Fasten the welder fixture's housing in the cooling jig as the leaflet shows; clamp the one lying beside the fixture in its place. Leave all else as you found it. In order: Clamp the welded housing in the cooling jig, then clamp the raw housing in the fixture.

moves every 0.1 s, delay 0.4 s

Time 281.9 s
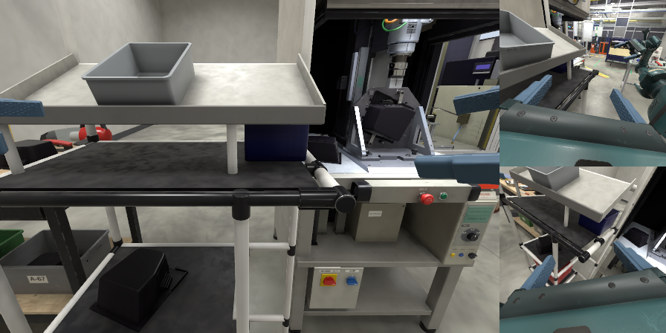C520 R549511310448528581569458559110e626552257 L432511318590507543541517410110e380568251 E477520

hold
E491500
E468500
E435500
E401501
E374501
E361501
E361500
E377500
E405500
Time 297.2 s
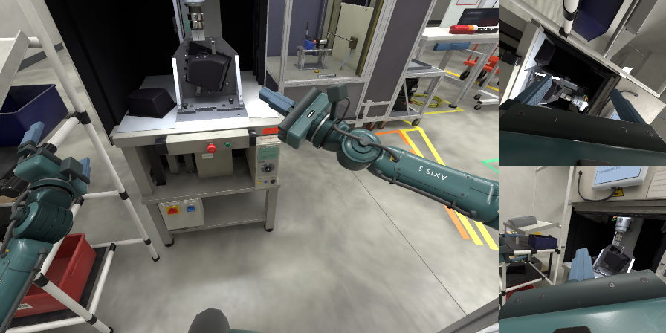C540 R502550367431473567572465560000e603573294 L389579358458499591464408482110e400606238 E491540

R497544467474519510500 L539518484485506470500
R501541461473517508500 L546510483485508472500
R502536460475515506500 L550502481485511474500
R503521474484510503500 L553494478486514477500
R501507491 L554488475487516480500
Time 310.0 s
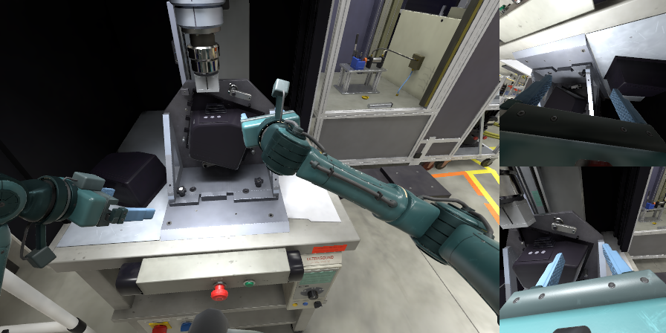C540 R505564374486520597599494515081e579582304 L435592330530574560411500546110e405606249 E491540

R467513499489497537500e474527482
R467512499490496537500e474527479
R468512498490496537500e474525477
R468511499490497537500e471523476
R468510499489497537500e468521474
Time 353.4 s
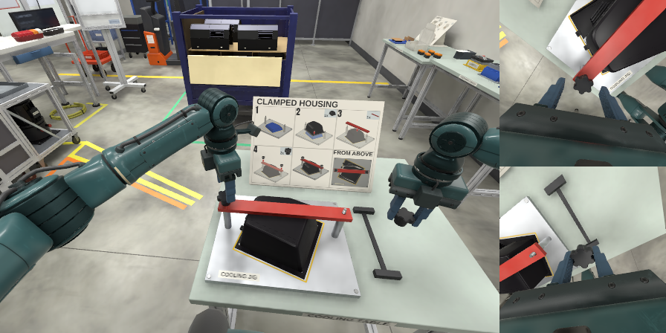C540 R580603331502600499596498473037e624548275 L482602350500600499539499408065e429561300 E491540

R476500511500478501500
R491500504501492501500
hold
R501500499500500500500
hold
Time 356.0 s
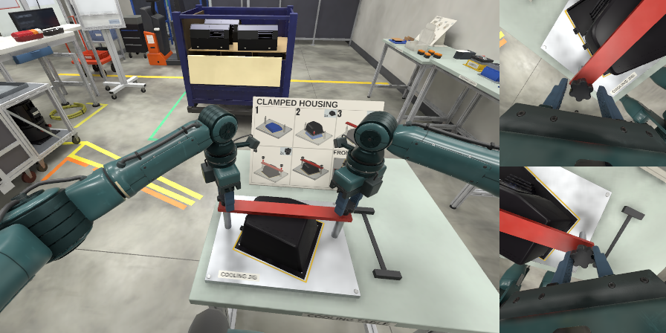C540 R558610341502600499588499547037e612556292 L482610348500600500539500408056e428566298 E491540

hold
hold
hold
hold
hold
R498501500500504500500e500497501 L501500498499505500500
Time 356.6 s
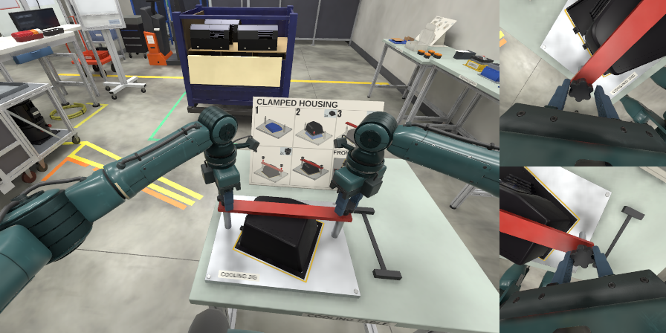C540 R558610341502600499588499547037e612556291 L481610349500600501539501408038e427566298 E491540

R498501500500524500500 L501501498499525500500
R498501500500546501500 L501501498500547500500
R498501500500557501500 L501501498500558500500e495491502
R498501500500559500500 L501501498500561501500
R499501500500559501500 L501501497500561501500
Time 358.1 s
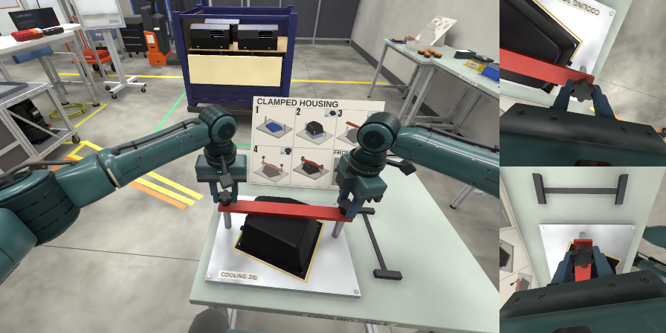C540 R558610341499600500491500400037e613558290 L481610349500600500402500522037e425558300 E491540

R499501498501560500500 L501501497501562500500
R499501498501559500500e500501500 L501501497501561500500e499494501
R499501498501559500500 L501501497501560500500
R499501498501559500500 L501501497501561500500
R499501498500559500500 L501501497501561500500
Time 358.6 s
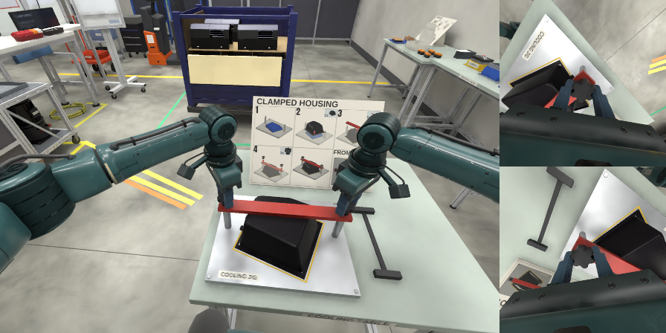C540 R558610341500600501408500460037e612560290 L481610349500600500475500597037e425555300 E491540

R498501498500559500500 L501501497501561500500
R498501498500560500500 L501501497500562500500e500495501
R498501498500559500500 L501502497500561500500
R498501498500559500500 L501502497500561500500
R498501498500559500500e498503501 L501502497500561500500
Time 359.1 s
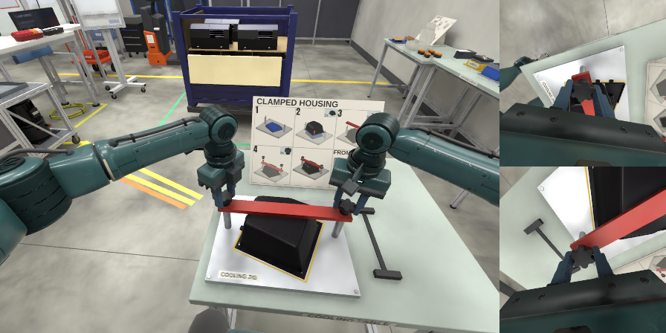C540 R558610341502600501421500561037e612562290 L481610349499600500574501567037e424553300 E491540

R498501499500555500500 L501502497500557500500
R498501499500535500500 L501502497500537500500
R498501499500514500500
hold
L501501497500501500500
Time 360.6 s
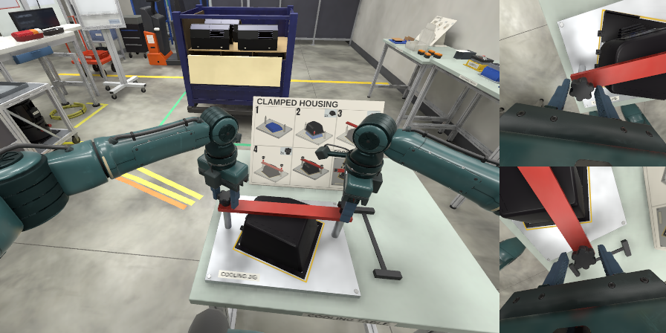C540 R558610341502600499536500593056e610565291 L482610348499600500584501446055e424552301 E491540

R500500500500454501500 L500500500500454499500
R500500500500443500500 L500500500500443500500
R500500500500440500500 L500500500500440500500
R500500500500440500500 L500500500500440500500e501502500
R500500500500440500500 L500500500500440500500
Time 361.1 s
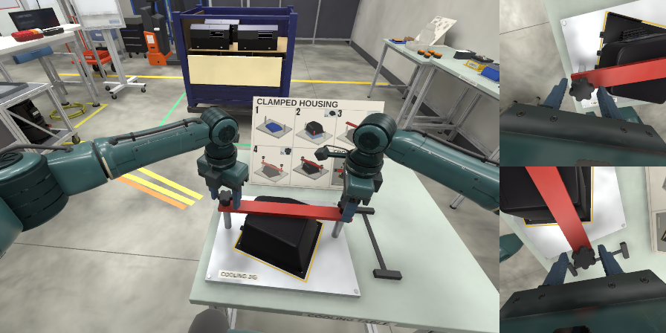C540 R558610341502600500514500599056e611564290 L482610348500600500594500467056e424551301 E491540

R500500500500440500500 L500500500500440500500
R500500500499440500500e502493501 L500500500500440500500
R500500500499441500500 L500500500500441500500
R500500500500441500500 L501500500500440499500e502502501
R500500500500440500500 L500500500500440499500
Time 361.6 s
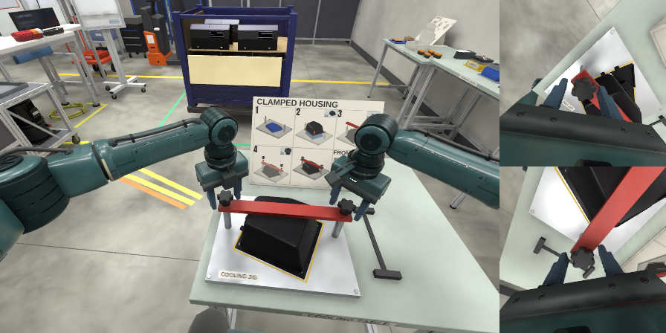C540 R558610341501600501419500558056e612562290 L482611348499600500574500568056e424554301 E491540

R500499500500440499500 L500500500500440500500
R500500500500440499500 L500501500499440500500
R500500500500440500500 L500500500500440500500e500503499
R501500500500440500500 L500500500500441500500
R500500500500441500500 L500500500500441500500
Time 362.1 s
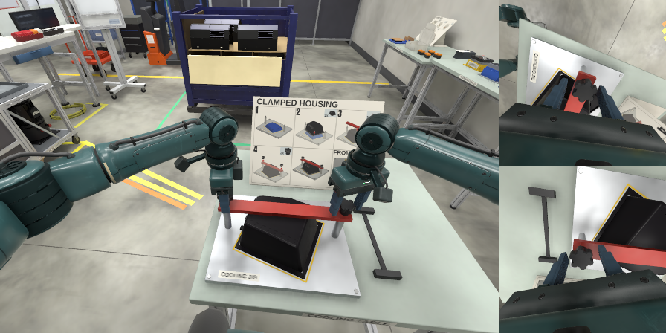C540 R558610341500600500411500455056e612560291 L482610348500600501474499597056e424556300 E491540

R500500500500440500500 L500500500500440499500
R500500500500440500500e501494500 L500500501500439499500e500505499
R500500500500440500500 L500500500500440500500
R500500500500440500500 L500500500500440500500
R500500500501440500500 L500500500500440500500
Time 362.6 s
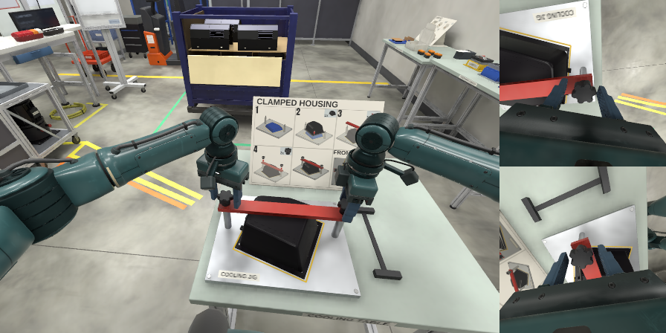C540 R558610341501600500498500400056e612559291 L482611348499600500402499522056e425559300 E491540

R500500500501440500500 L500500500500440500500e502506499
R500500500500440499500 L500500500500440500500
R500500500500445499470 L500500500500445499470
R500500500500464500500 L500500500500465499500
R500500500 L500500500500486500500
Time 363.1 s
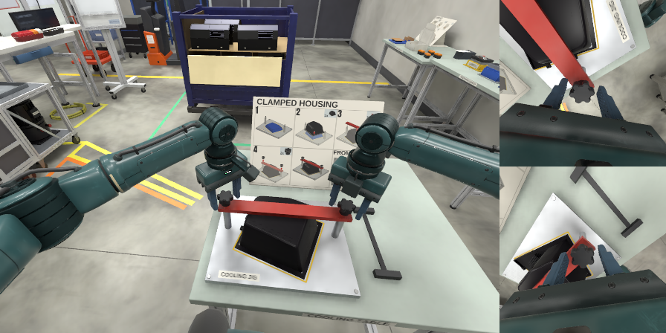C540 R558610341500600500588500453056e613557291 L482611348499600500436500423056e426562299 E491540

hold
hold
hold
R499500500500504500500 L500500498499505500500
R499500500500525500500e501497500 L500500498500525500500
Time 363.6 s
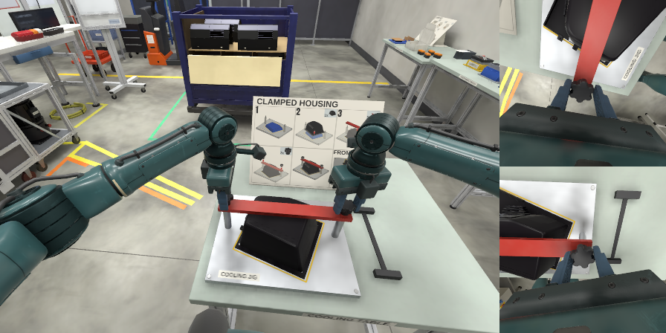C540 R558610341501600500599499515037e613556291 L481610349500600500495500400037e427564298 E491540

R498500500500547501500 L500500498500548500500
R499500500500558501500 L500500498500560501500e497490502
R499500500501560500500 L500500498500562501500
R499500500501560500500 L500500498500562501500
R499500500500561501500 L500500498500562501500
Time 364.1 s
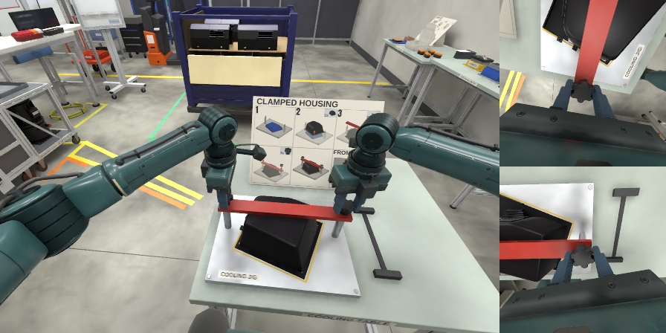C540 R558610341501600500600499492037e613556291 L482610349500600500473500404037e426563299 E491540

R500500500501561501500 L500501498500562501500e498491502
R500500499501560500500 L501501498500562501500
R500500499501560501500 L501501498501562501500
R500500499501560501500 L501501498501562500500
R500500499501560500500e501500499 L501501498501562500500
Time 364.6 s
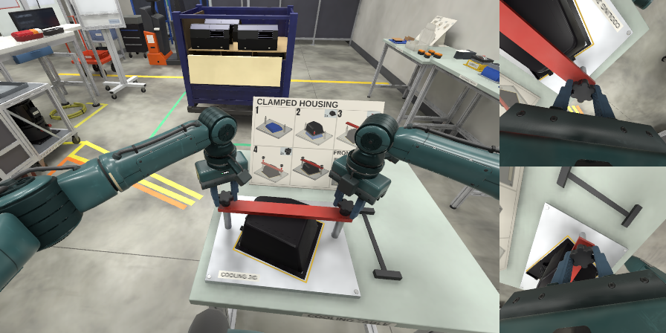C540 R558610341501600500539499408037e612558291 L482611349500600500402500480037e425559300 E491540

R500500498501560500500 L501501498501562500500
R500500498501561500500 L501501498501562500500e498493501
R500500498501560500500 L501501498501562500500
R499500497501560500500 L502501498501563500500
R499500497501560500500 L502501498501563500500
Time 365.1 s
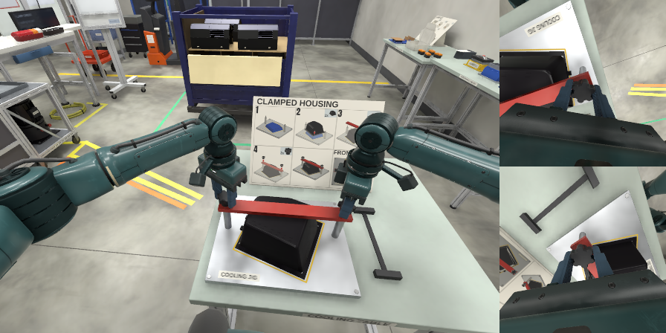C540 R558610341501600500436500423037e612559290 L481611349500600499438500579037e425556300 E491540

R499500497501560500500 L502501497501562500500e499495501
R498500497500560500500 L502501497501562499500
R498500497500560500500 L502501497501562499500
R498500497500560500500e500502499 L502501497500563499500
R498500497500560500500 L502501497500563499500
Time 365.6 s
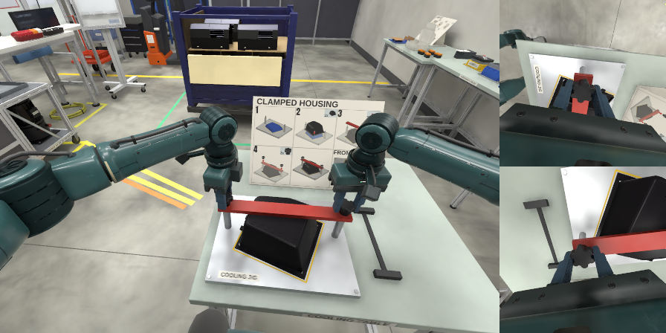C540 R558610342501600500403501522037e612561290 L481611349499600499543501590037e425554300 E491540

R497500498500560500500 L501501497500562499500e499495501
R497500498500560500500 L501501497500563499500
R497500498501556500500 L501501496500558499500
R497500499501536500500 L501501496500538499500
hold
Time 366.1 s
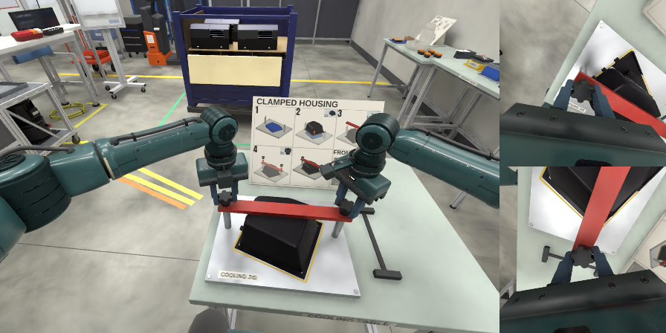C540 R559610341501600500475500597037e611563290 L481611349499600500600501503037e425552301 E491540

R497500499501502500500
hold
hold
R497500499501499500519 L501501497500501499519
hold
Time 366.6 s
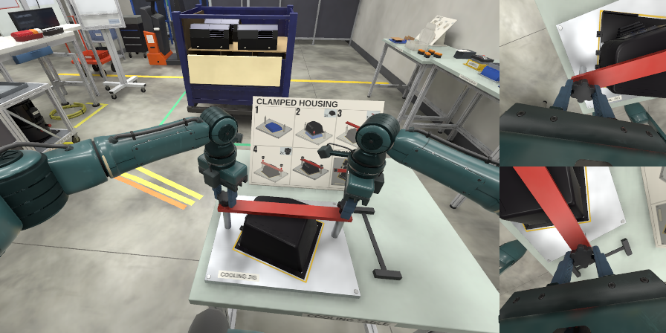C540 R558610341501600500539500592037e611565289 L481611349499600500581501441037e424551301 E491540

L499500499500501500500
hold
R501501501500496500500 L501500500500497500500
R501500500500476500500 L501500500500476500500
R500499500500454500500 L500500500500454500500e500499500
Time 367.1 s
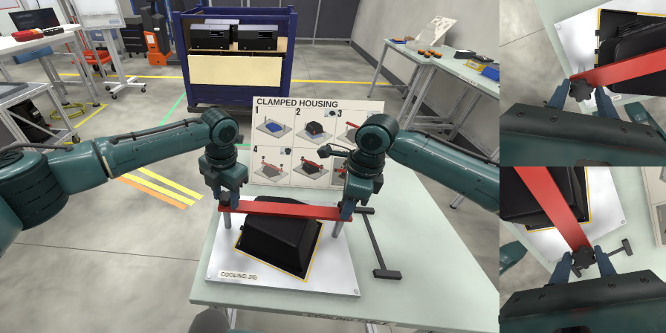C540 R558610341501600500539499592052e611565290 L482611349500600500581501441056e424551301 E491540

R500500500500442500500 L500500500500442500500
R500500500500440500500e502493501 L500500500500440500500
R500500500500440499500 L500500500500440499500
R500500500500440499500 L500500500500440500500
R500500500500440500500 L500500500500440500500
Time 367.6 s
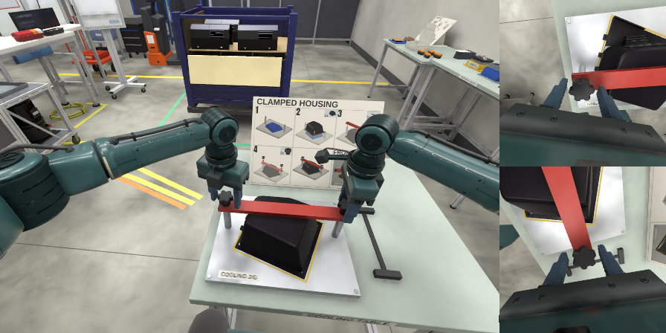C540 R558610341501600501496499600056e611564290 L482611349499600500598501480056e425551301 E491540

R500500500500441500500 L500500500500441500500e501503500
R500500500500440500500 L499500500500440500500
R500500500500440499500 L500500500500440500500
R500500500500440499500 L500500500500440500500e501503500
R500500500500440500500e501494501 L500500500500440500500
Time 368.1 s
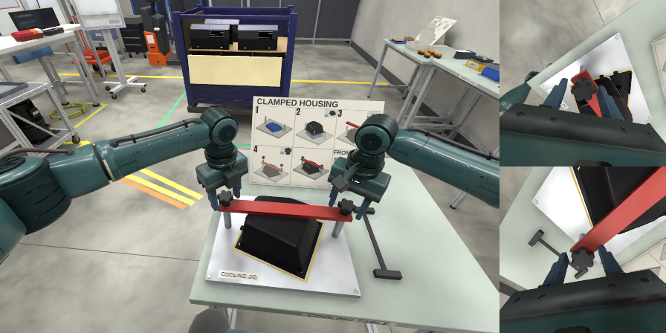C540 R558610341500600500409500542056e612561290 L482611348500600500562500578056e424554301 E491540

R500500500500440500500 L500500500500440500500
R501500500500440500500 L500500500500440499500
R500500500500440499500 L500500500500440499500
R500500500500441499500 L500500500500441500500e501505499
R500500500500440500500 L500500500499440500500
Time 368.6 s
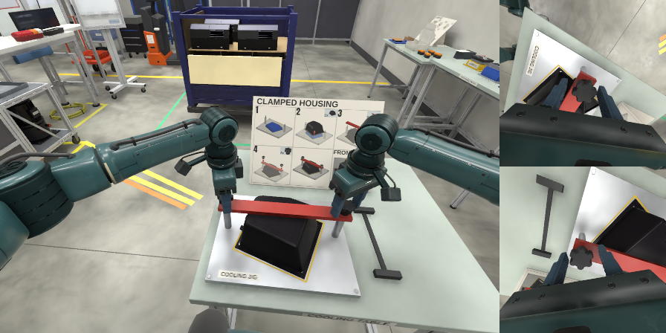C540 R558610341500600500421500439056e612559290 L482611349499600500460499592056e425556300 E491540

R500500500500440500500 L500500500500440500500
R500500500500440500500 L500501500500440500500e501504499
R500500500500440500500 L500500500500440500500
R500500500500440500500 L500499500500440499500
R500500500501440500500e501494501 L500500500500441499500
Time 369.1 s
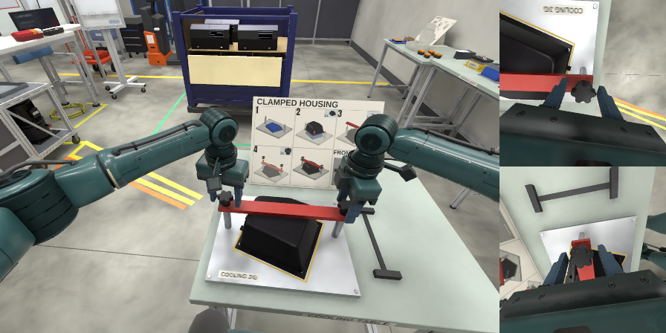C540 R558610341500600500518500402056e613558291 L482611349500600500400500506056e425559300 E491540

R500500500501440500500 L500501500500440500500
R500500500500444499470 L500500500500444500470e502505499
R500500500500464499500 L500500500500464500500
R500500500500487500500
R500500500 L500500500500498500500
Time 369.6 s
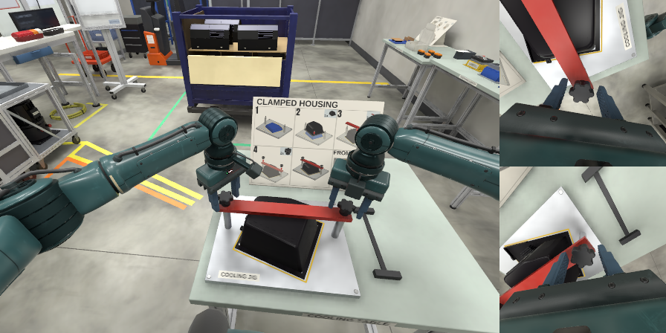C540 R558610341500600500596500470056e613556291 L482611349500600500448500415056e426563299 E491540

hold
hold
R499500499500504500500 L500500498500505500500
R499500499500524501500 L500500498500525500500
R499500499500546501500 L500501498500547500500
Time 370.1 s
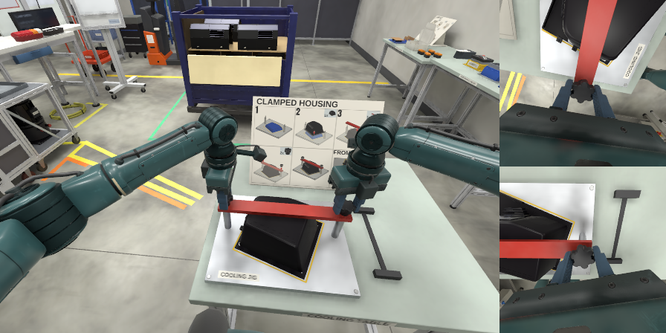C540 R558610341501600500599499513037e613556291 L482611349500600501489500401037e426563299 E491540

R499500500500558501500 L500501498500558501500
R499500500500560501500 L500501498500561501500e497491502
R499500499500560501500 L500501498500562501500
R499500499501560501500 L500501498500561501500
R499500499501560501500e501499499 L500501498500561501500
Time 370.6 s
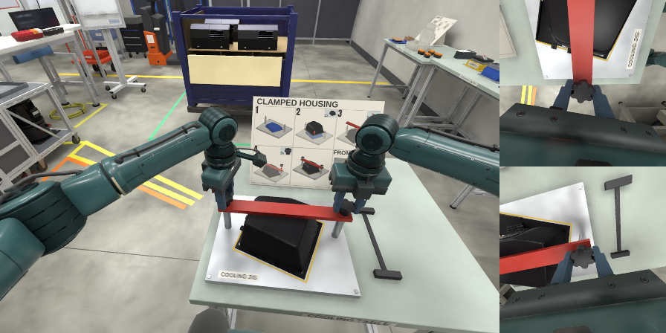C540 R558610341501600500595499469037e613557291 L482611349500600500448500415037e426562299 E491540

R499500499501560501500 L500501499501562501500
R499500499501560501500 L501501499501562501500
R499500499501560501500 L501501499501561501500e499492501
R499500499501560501500 L501501499501562500500
R499500498501560500500 L502501498501562500500
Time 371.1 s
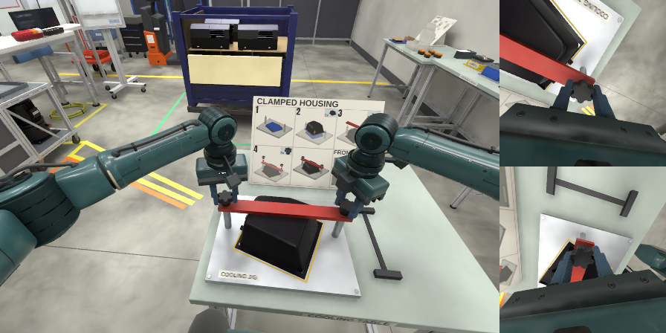C540 R558610341501600500516499401037e612558291 L481611349500600500400500507037e425558300 E491540

R499500498501560500500 L502501498501562500500
R499500498501560500500 L502501498501562500500e499494501
R499500498501559500500 L502501498501562500500
R499500498501559500500 L502501498501562500500
R499500498501560500500e500502499 L502501497501561499500
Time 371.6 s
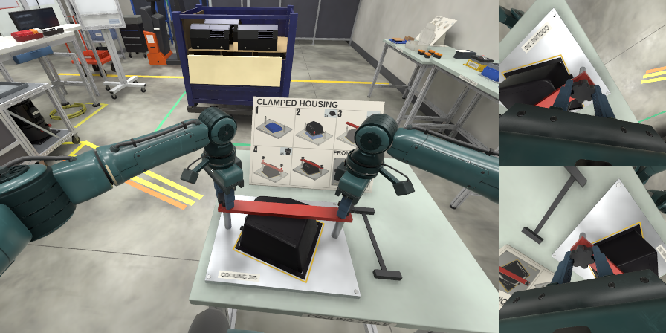C540 R558611341501600499420500440037e612560290 L481611349500600499460501592037e425556300 E491540

R499500498501560500500 L502501497501562499500
R498500498501560500500 L502501497501562499500
R498500498501560500500 L502501496500562499500e499495501
R498500498500560500500 L502501496500562499500e497494500
R498500498500559500500 L502501496500562499500e498498500
